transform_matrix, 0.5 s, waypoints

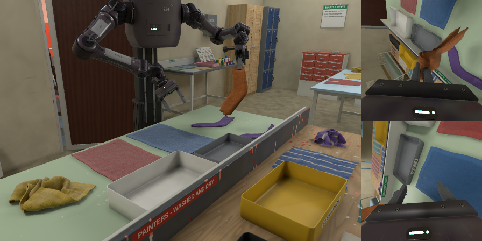R 379 -36 198, 59 26 -77, -48 -66 -58, 80. L 431 316 361, 55 -47 -69, -41 57 -71, 7. Base. Camera 1564 -671 562, -83 46 -31, 49 87 0
right matrix: 0.657 -0.476 0.585 0.379 -0.707 -0.659 0.258 -0.036 0.263 -0.583 -0.769 0.198; gripper: 0.080
left matrix: -0.730 -0.412 0.546 0.431 -0.673 0.572 -0.469 0.316 -0.119 -0.709 -0.695 0.361; gripper: 0.007
base: 0.000 0.000 0.000

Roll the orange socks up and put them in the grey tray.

right matrix: 0.748 -0.177 0.640 0.381 -0.467 -0.825 0.318 -0.029 0.472 -0.536 -0.700 0.197
left matrix: -0.727 -0.400 0.558 0.450 -0.677 0.553 -0.486 0.268 -0.115 -0.731 -0.673 0.380; gripper: 0.005
